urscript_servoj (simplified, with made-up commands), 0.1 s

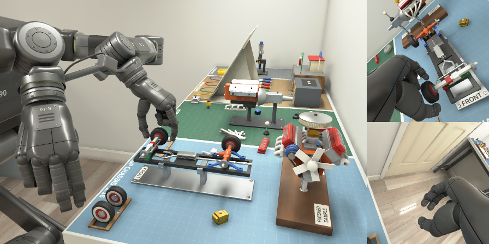R joints 137 52 -125 114 -107 88 -72, 513 -321 912, 0 0 -100, 62 -78 0, 19, tips 15 30 124, 24 64 125, 6 64 125, -10 40 66, -22 40 59. L joints 95 19 -80 105 50 -95 82, 527 -2 869, 0 0 -100, -100 -1 0, 34, tips 15 -14 124, 14 -80 126, 6 -44 72, -10 -41 64, -21 -39 57. Torso joints 175. Base. Camera 790 -640 1181, -28 88 -38, 96 29 -2
right: servoj([2.3972, 0.9111, -2.1828, 1.9817, -1.8711, 1.5434, -1.2512])
right: rq_move(204)
right: set_thumb([0.015, 0.030, 0.124])
right: set_index([0.024, 0.064, 0.125])
right: set_middle([0.006, 0.064, 0.125])
right: set_ring([-0.010, 0.040, 0.066])
right: set_little([-0.022, 0.040, 0.059])
left: servoj([1.6557, 0.3273, -1.4032, 1.8287, 0.8735, -1.6521, 1.4252])
left: rq_move(166)
left: set_thumb([0.015, -0.014, 0.124])
left: set_index([0.014, -0.080, 0.126])
left: set_middle([0.006, -0.044, 0.072])
left: set_ring([-0.010, -0.041, 0.064])
left: set_little([-0.021, -0.039, 0.057])
set_torso([0.175])
set_base([0.000, 0.000, 0.0000])

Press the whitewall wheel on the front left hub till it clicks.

right: servoj([2.3974, 0.9095, -2.1824, 1.9821, -1.8705, 1.5444, -1.2500])
right: rq_move(203)
right: set_little([-0.021, 0.040, 0.059])
left: servoj([1.6255, 0.4111, -1.3712, 1.8901, 0.8744, -1.5989, 1.4214])
left: rq_move(165)
left: set_thumb([0.015, -0.013, 0.124])
left: set_index([0.015, -0.080, 0.126])
left: set_middle([0.006, -0.043, 0.074])
left: set_ring([-0.010, -0.041, 0.065])
left: set_little([-0.021, -0.039, 0.059])
set_base([0.000, 0.000, -0.0002])
